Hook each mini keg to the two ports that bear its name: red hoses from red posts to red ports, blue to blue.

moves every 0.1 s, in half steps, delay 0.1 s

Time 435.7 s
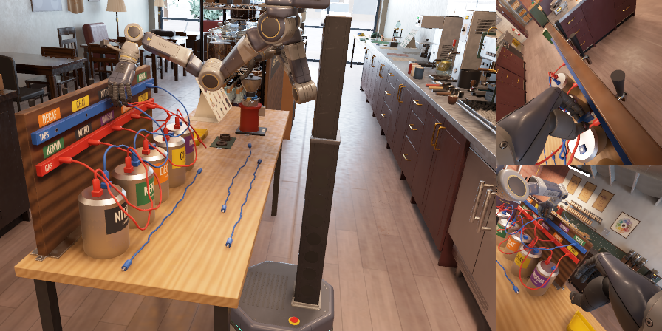C522 R492583734458588476416453474026t515526624i521567625m504567625r487568621l473570609e564592700 L390590614495598517521485597010t519467626i521441627m507444627r487452621l472451609e470567634

L472496507500484498500
L466496505500482500500i498534483
L458496506500484502500
L462498505
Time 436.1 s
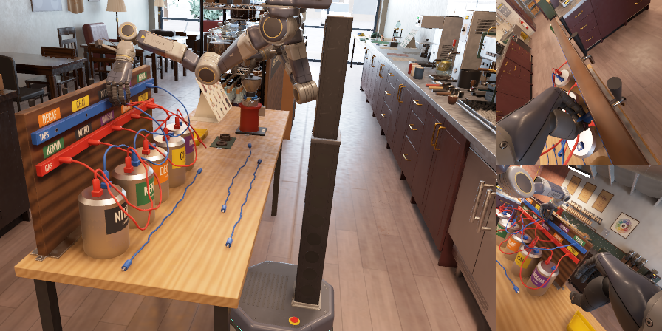C522 R493583734458588476416453474026t515526624i521567625m504567625r487568621l473570609e564592700 L388590615496599516510485598010t516466625i521441627m503443627r488450621l472451609e466561634

L468498505501498506500
hold
hold
hold
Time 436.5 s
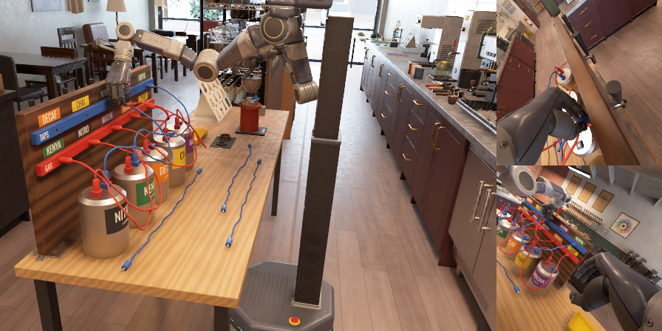C522 R494583734458588476416453474026t515526624i521567625m504567625r487568621l473570609e564592700 L387590615497599515507485599010t514466625i521441627m503442628r488449622l472451609e464559634

hold
hold
hold
hold
